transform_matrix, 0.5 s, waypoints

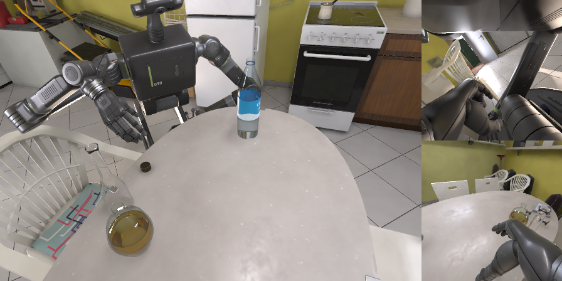R 450 -183 926, 2 53 -85, 100 -5 -1, 96, tips 15 -12 123, 21 104 125, 4 106 125, -13 106 121, -27 102 103. L 7 -3 453, -14 -38 -91, 14 91 -40, 32, tips 15 -14 124, 15 -79 126, 6 -44 74, -10 -40 66, -22 -39 60. Camera 1121 -207 1376, -71 28 -65, 41 91 -7
right matrix: 0.044 0.999 0.019 0.450 0.848 -0.047 0.529 -0.183 0.529 -0.007 -0.849 0.926; gripper: 0.096; thumb: 0.015 -0.012 0.123; index: 0.021 0.104 0.125; middle: 0.004 0.106 0.125; ring: -0.013 0.106 0.121; little: -0.027 0.102 0.103
left matrix: -0.981 0.135 -0.140 0.007 0.179 0.908 -0.379 -0.003 0.076 -0.397 -0.915 0.453; gripper: 0.032; thumb: 0.015 -0.014 0.124; index: 0.015 -0.079 0.126; middle: 0.006 -0.044 0.074; ring: -0.010 -0.040 0.066; little: -0.022 -0.039 0.060

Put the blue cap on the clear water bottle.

right matrix: 0.044 0.999 0.019 0.450 0.848 -0.047 0.528 -0.183 0.528 -0.008 -0.849 0.926; index: 0.021 0.105 0.124; ring: -0.013 0.107 0.121; little: -0.028 0.104 0.102
left matrix: -0.948 0.195 -0.251 -0.096 0.258 0.934 -0.248 -0.001 0.186 -0.299 -0.936 0.414; gripper: 0.029; thumb: 0.015 -0.016 0.124; index: 0.015 -0.078 0.126; little: -0.021 -0.039 0.059
